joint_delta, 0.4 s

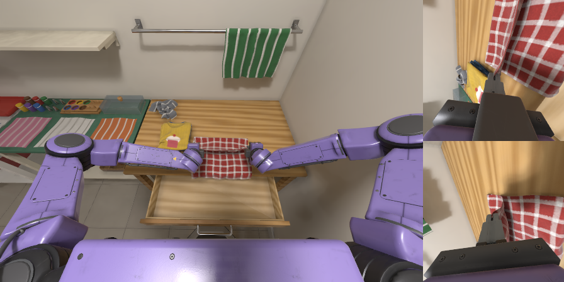R joints 106 40 35 119 -146 -63 47, 528 -197 914, 72 0 -70, -70 0 -72, 2. L joints 81 32 65 111 -135 -82 38, 527 79 912, 71 -1 -70, -70 1 -71, 2. Torso joints 841. Base. Head 0 54. Camera 123 0 1547, 58 0 -81, 0 -100 0

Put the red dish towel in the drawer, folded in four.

R407518487554418386601499 L431500459554431419604501 B500500500 E501500
